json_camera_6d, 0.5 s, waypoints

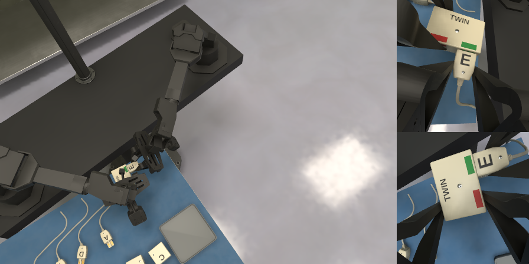R -247 178 1060, -19 2 98, 89 -43 18, 54. L -217 117 1084, -54 57 62, -47 -82 34, 29. Camera 1127, -2 -41 -91
{"right": {"position": [-0.247, 0.178, 1.060], "rotation": [-0.420, -0.905, -0.067, 0.887, -0.425, 0.182], "gripper": 0.054}, "left": {"position": [-0.217, 0.117, 1.084], "rotation": [-0.703, 0.107, -0.703, -0.466, -0.816, 0.342], "gripper": 0.029}}

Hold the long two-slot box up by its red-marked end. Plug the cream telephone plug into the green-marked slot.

{"right": {"position": [-0.246, 0.177, 1.061], "rotation": [-0.426, -0.902, -0.067, 0.884, -0.431, 0.180], "gripper": 0.044}, "left": {"position": [-0.216, 0.117, 1.084], "rotation": [-0.711, 0.100, -0.696, -0.460, -0.815, 0.352], "gripper": 0.044}}
